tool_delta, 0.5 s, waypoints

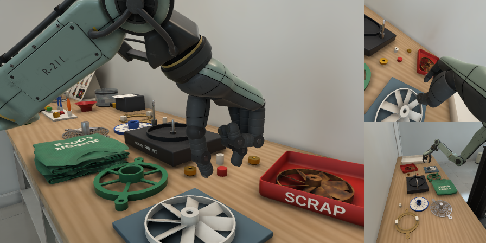R 61 160 385, 4 100 2, 85 -4 52, 24, tips 20 26 149, 20 86 150, 8 53 89, -13 48 80. Base. Camera 269, 0 24 97, 100 2 0

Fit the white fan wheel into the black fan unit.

R506441524501501483499t500500500i500500500m500500500r500500499 B500500500
